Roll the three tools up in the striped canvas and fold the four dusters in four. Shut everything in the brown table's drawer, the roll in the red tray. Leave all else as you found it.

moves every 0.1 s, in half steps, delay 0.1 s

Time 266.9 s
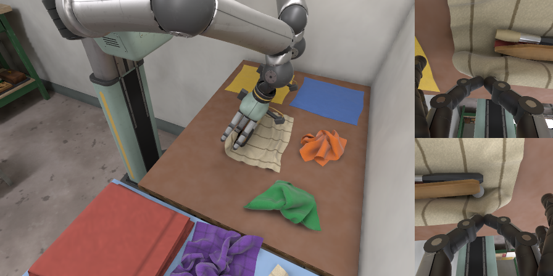C544 R522634399467593517454500411000t500491645i523578645m500506647r477577645e486531357 L541636437468593518454501411000t500509645i523422645m500493647r477413641e555534491

hold
hold
hold
hold
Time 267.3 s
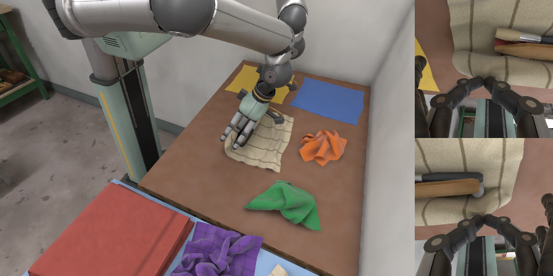C544 R522635399467593517454500411000t500491645i523578645m500506647r477577645e486531357 L540636438468593518454501411000t500509645i523422645m500493647r477413641e555534491

hold
hold
hold
Rm500475486
hold
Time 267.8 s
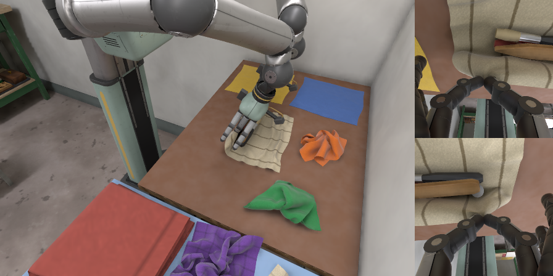C544 R522635399467593517454500411000t500491645i523578645m500506647r477577645e486531357 L541636437468593518454501411000t500509645i523422645m500493647r477413641e555534491

hold
R500498500502496499500 L500498500498504501500
R502498499504492499500 L502498499499508502500
R506500498504490499500 L505500497497510503500
R507502496506486498500 L507502496495514503500
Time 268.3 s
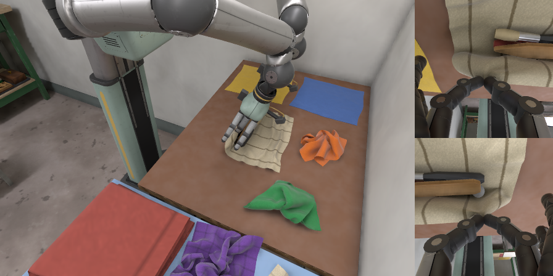C544 R523635398467593517458502409000t500491645i523578645m500506647r477577645e486531358 L541636437467593518450499413000t500509645i523422645m500493647r477413641e555534490

R507502496508484498500 L507502496495516505500
R507504496506484498500 L507502496495516505500
R509504496506484498500 L509504496495516505500
R507504496508484500500 L509504496495514505500
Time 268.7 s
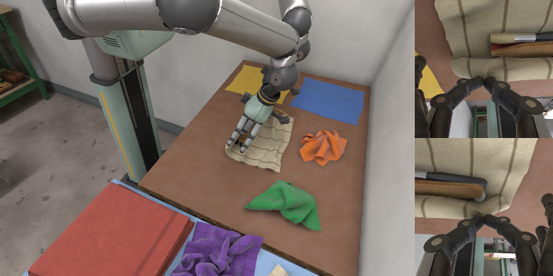C544 R525636397466592518469507405000t500491645i523578645m500506647r477577645e488531360 L543637436466592518440494420000t500509645i523422645m500493647r477413641e554534488

R507506496508486498500 L507504496495514505500
R507506496506486498500 L507506496495516503500
R509508494506484498500 L509506496495516503500
R509508496508484498500 L509508496495516505500
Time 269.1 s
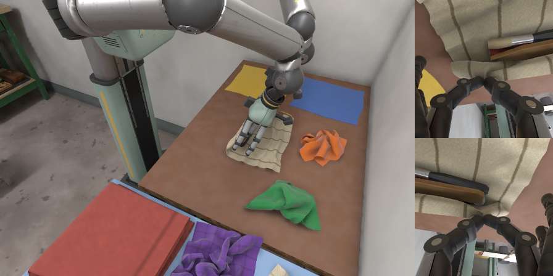C544 R527637396464591519480512403000t500491645i523578645m500506647r477577645e490531362 L546638435464592519432488428000t500509645i523422645m500493647r477413641e553534485

R509510496508486498500 L511510495495516505500
R511510495506486498500 L509510494495514505500
R509512494506484500500 L509512494495514505500
R509514494508484500500 L509514496495514505500
